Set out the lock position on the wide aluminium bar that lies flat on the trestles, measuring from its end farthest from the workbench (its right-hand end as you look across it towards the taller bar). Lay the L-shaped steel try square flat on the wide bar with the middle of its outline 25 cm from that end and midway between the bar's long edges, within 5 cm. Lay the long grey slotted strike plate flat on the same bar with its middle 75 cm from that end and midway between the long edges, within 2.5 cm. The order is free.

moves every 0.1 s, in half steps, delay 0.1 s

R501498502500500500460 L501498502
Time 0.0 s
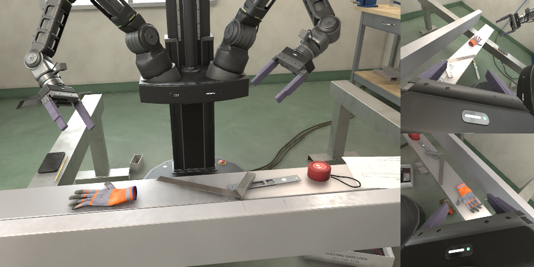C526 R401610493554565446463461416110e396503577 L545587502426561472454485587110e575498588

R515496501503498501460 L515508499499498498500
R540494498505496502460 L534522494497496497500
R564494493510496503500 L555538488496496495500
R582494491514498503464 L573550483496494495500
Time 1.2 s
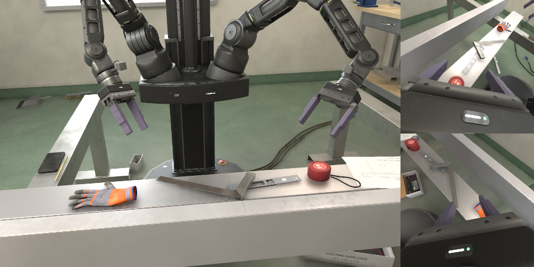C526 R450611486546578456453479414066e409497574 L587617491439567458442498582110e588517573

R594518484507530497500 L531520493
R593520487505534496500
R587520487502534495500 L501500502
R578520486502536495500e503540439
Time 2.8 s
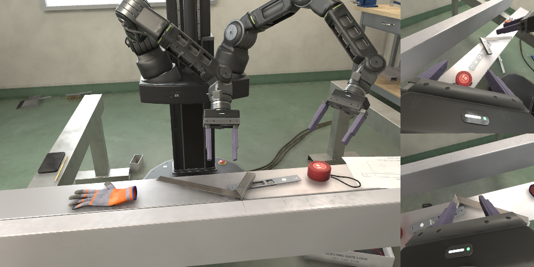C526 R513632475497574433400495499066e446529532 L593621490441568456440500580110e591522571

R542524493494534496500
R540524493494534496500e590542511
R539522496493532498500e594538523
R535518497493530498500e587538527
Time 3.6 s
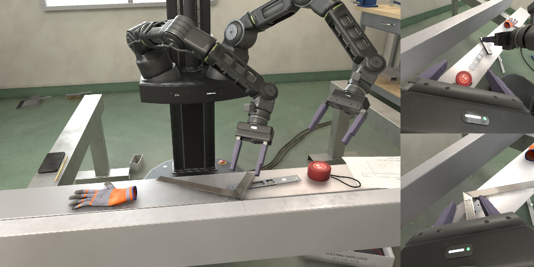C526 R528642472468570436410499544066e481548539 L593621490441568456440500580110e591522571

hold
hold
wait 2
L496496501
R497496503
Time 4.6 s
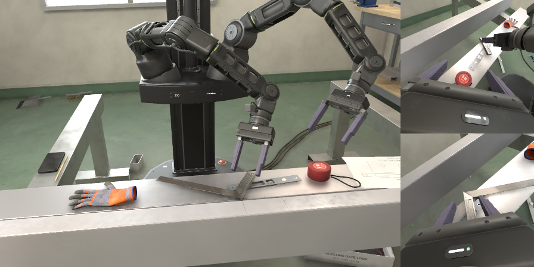C526 R528642473468569435410500544066e483548539 L593621490441568456440500580110e591522571

R498502501
R494516496e508506505
R489530489e514512508
R490536485500498500500
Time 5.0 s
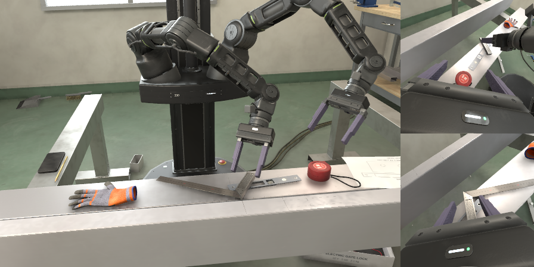C526 R528643472468569435410500544066e484549540 L593620490441568456440500580110e591522571

R491536486
R490528491
R493518494
R495508498
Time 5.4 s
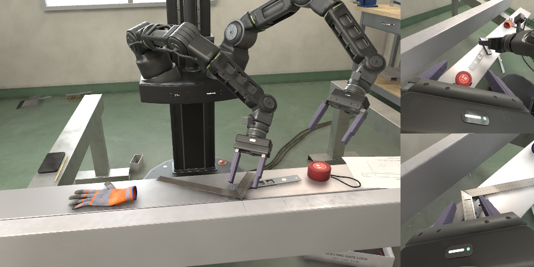C526 R526651469468569435410499544066e485554540 L593621490441568456440500580110e591522571

hold
R498498501
hold
R498498501500500500460
R498498501500500500460
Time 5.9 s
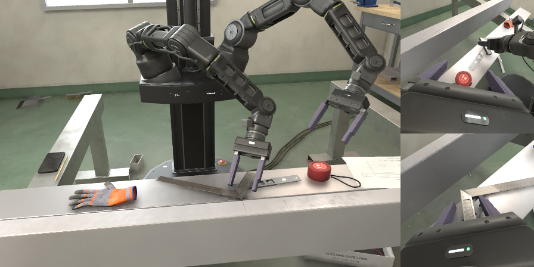C526 R526653468468569435410500544066e485555540 L593620490441568456440500580110e591522571

R499498503499500498460
R499498503
R498498501500500500460
R498498501500500500460
R498498501500500500460
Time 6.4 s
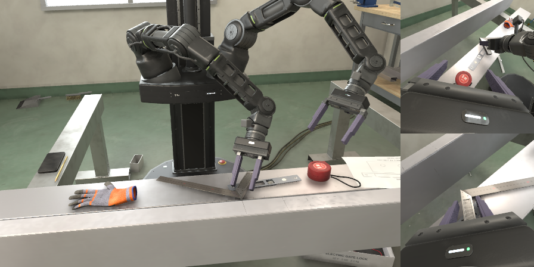C526 R526653468469569435410500544044e485555540 L593620490441568456440500580110e591522571

R498498501500500500465
hold
hold
R499494503
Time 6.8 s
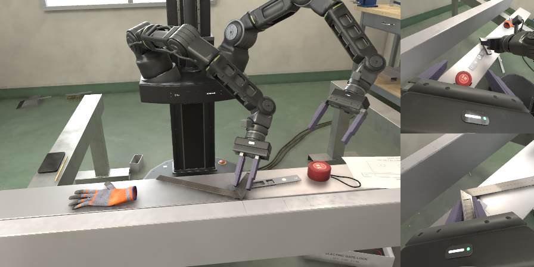C526 R526653468469569435410500544030e485555540 L593620490441568456440500580110e591522571

R499482503
R499464503
R497450510
R497444514
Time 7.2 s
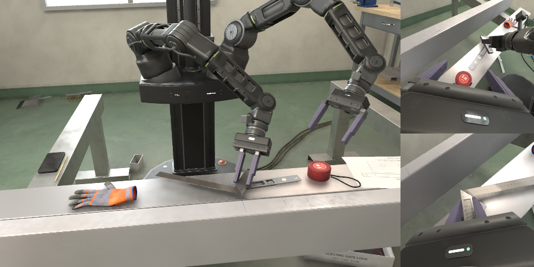C526 R526648469469569435410500543030e484552539 L593620490441568456440500580110e591522571

R496448518e497456510
R496456517e506458517
R498474511
hold
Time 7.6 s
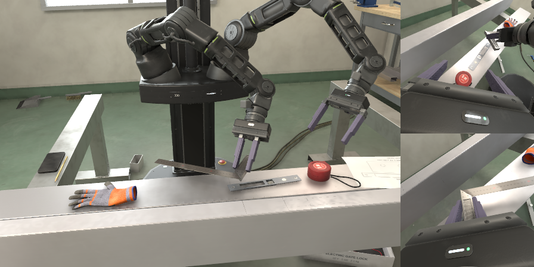C526 R525638472469569435410500543030e482541541 L593620490441568456440500580110e591522571

hold
hold
R472498500500498500500
R445498497500496500500
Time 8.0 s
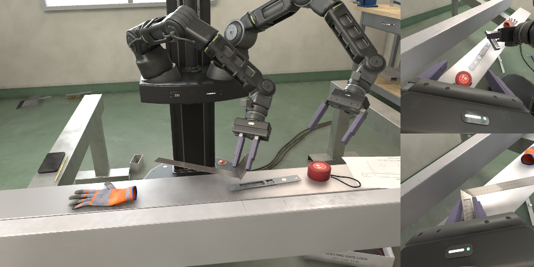C526 R525638472469569435410500543030e483541542 L593621490441568456440500580110e591522571

R426496496501494502500 L496498501
R415496495501494502500
R404498493501492502500
R395498494501492502500
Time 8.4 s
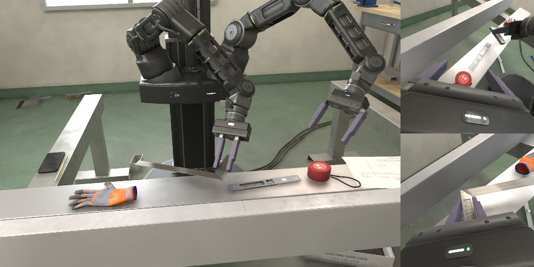C526 R508637471472569433408500538030e473532539 L593621490441568456440500580110e591522571

R393498495501490502500
R393498493501490502500
R393498493501490502500
R393498493501488502500
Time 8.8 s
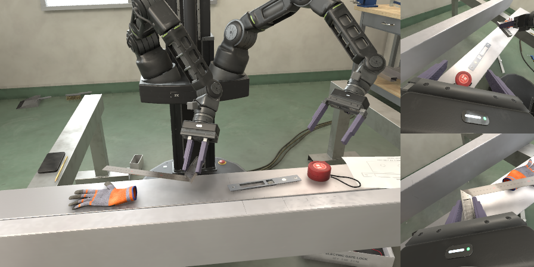C526 R485638469478569432405500531030e458523538 L593621490441568456440500580110e591522571

R393498493501488502500
R393498495501488502500
R393498495501486502500
R393498493501486502500
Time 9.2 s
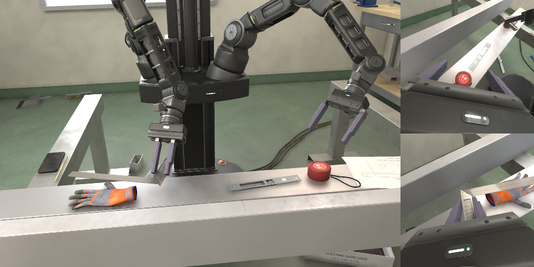C526 R462638467484570430402499521030e441517539 L593621490441568456440500580110e591522571

R395498492500488500500
R395498492500488500500
R395498494501486502500
R393498493501486502500e427500527
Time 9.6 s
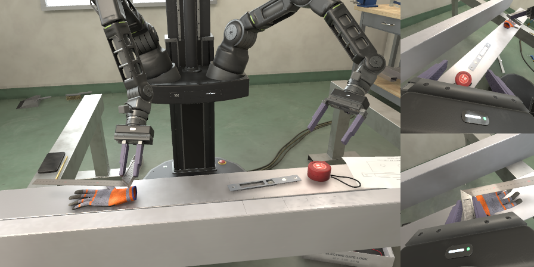C526 R438638466492570429401499510030e423514543 L593621490441568456440500580110e591522571

R393498493498488501500e426504530
R395498494498488501500e416512533
R395498494500488500500e408520541
R395498492501488502500e406528550
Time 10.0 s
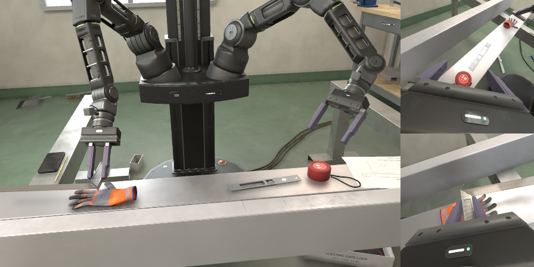C526 R415638464499570429400499500030e406515550 L593620490441568456440500580110e591522571

R395502494499490503500
R398510495498492501500e413552552
R413530496498492501500e421566540
R435548499498494501500e440574522
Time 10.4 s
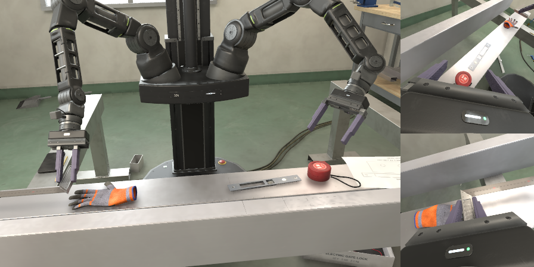C526 R393640462504571429400498493030e386524561 L593620490441568456440500580110e591522571

R466556500e465564503
R485554501e484550491
R494542502e493536488
R499528503e496524491 L501498502
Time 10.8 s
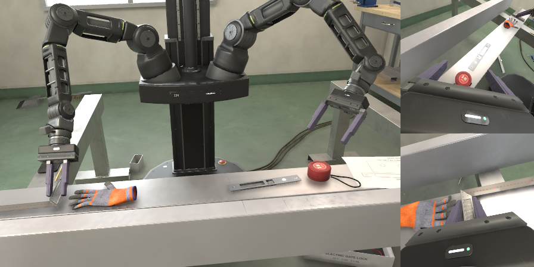C526 R386652462506570429400498490030e376538564 L593621490441568456440500580110e591522571

R499512503e500510494
Re502502495
hold
hold
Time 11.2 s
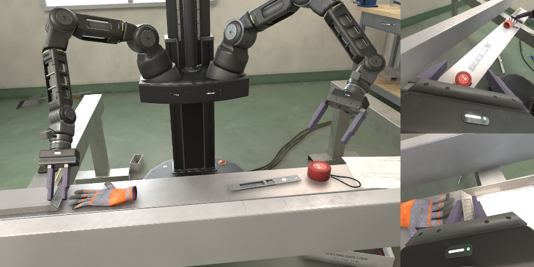C526 R386655462505570428400498491030e376541563 L593620490441568456440500580110e591522571

R501500502502500499511 L478504498499506498460
L454512492501512497460
L435520486501516497460
L423526484501520497500
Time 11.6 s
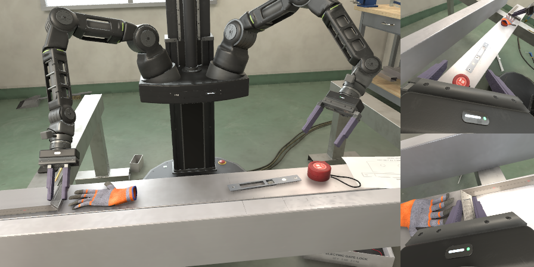C526 R386655462505570429400498491030e376541563 L586623488439569460445500584110e590522570

L417532484501522497500
L415538483501524497463
L415542483501524497500
R501494502 L417546484501522497500
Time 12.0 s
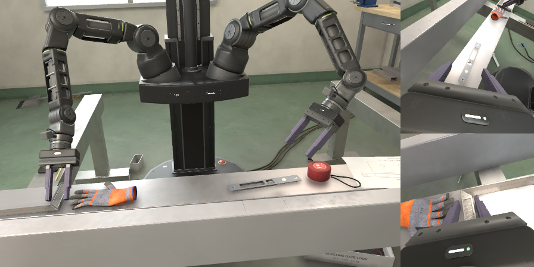C526 R386655462505570429400498491041e376541563 L568631484435570472461500592081e586526562

R500480506 L427546487501520497500
R500460513 L438542487499518498500
R498442522497500499500 L452536490499514498500
R499430530 L464526494499510498500
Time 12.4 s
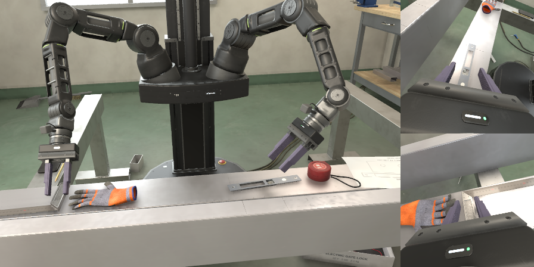C526 R386649464505570429400498491041e376537564 L552641481432571483475500597066e581534553

R496422542497500497500 L480512499
R497418550495502498500 L494504500
R496426553495502498500
R497436550497500497500
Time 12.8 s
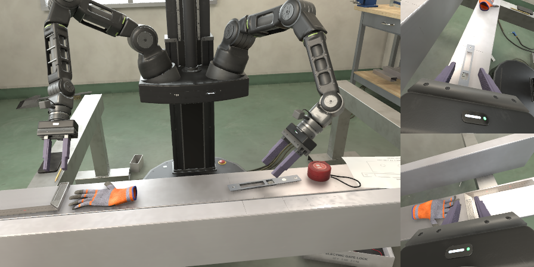C526 R385632473505568427400499492041e376524577 L548644480432572485478500598066e579537550

R496448542497500497500
R499460530
R499478515
hold
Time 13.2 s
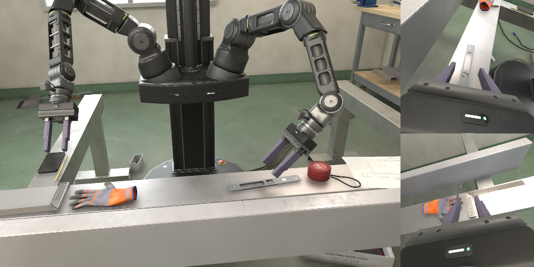C526 R384622481506567426400500492041e378517591 L548644480432572485478500598066e579537550

hold
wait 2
L501498502
R501498504 L503498501
hold
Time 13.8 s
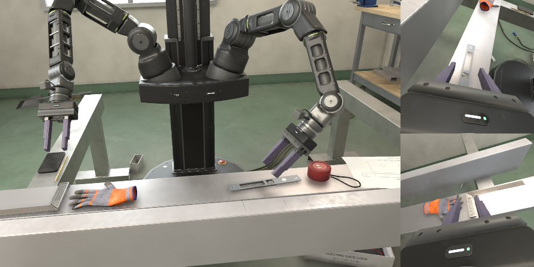C526 R384622481506567426400501492041e377517592 L548644480432572485478500598066e579537550

hold
hold
L496512501
L492524501500502500500
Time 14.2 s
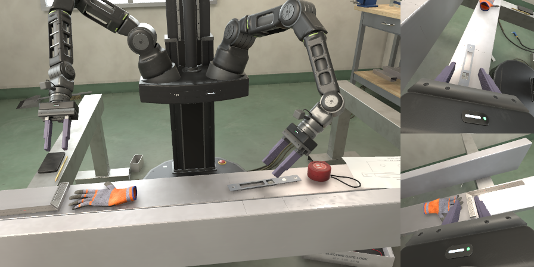C526 R384622482506567426400501492041e378516592 L549644480432572485478500598066e579537550

L489532500
L487534500500502500500
L489532500
L491526499
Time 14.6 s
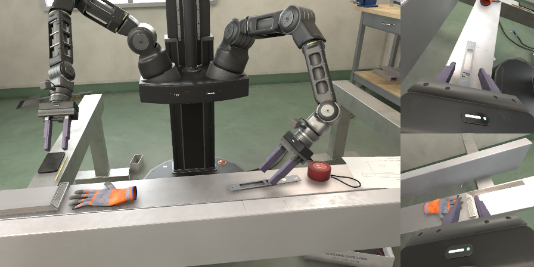C526 R384622482506567426400501492041e378516592 L546651480432572486480500598066e578542548

L492522501
L494514502
L498506501
hold
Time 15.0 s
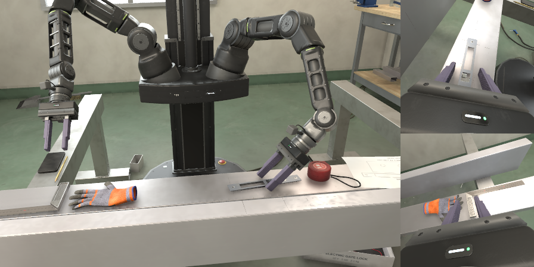C526 R384622482506567426400501492041e378516592 L544656480432572486480500598066e578546547

L501500502
hold
L501500502500500500460
L501500502500500500460
L501500502500500500460
hold
L501500502500500500460
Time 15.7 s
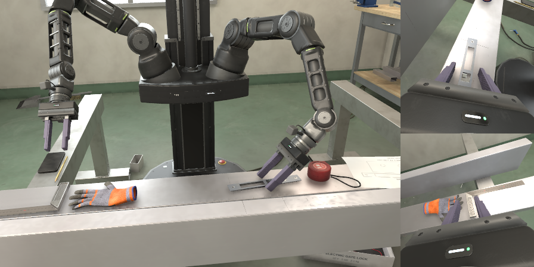C526 R384622482506567426400501492041e377516592 L544656479432572486480500598061e578546547

L500500500500500500460
L500500500500500500460
L499500503500500500466
L499496503
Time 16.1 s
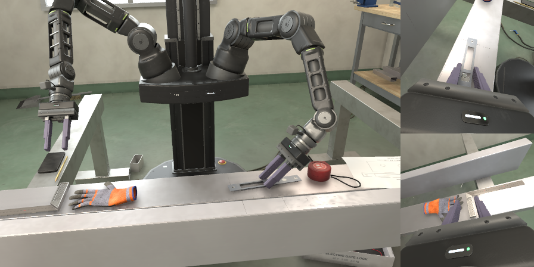C526 R384622482506567426400501492041e377516592 L545656479432572486480500598034e578546547

L499484503
L501468502
R501498502 L500460506
L499458509
